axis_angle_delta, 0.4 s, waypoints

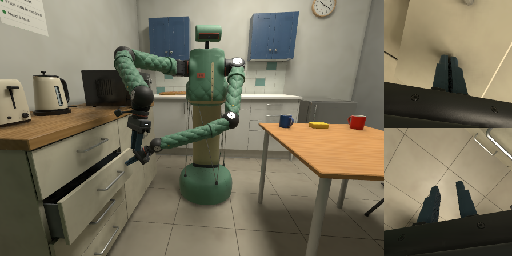R 984 -270 816, 15 -16 -98, -64 -77 3, 26. L 693 -460 603, 21 -84 -50, 12 -49 86, 3. Camera 1649 35 1066, -97 -10 -24, -10 99 0

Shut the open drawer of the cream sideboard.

right position: 0.0 0.0 0.0
left position: -0.1 -6.0 0.1; rotation: -0.24 -0.48 -0.84 0.3; gripper: 0.7
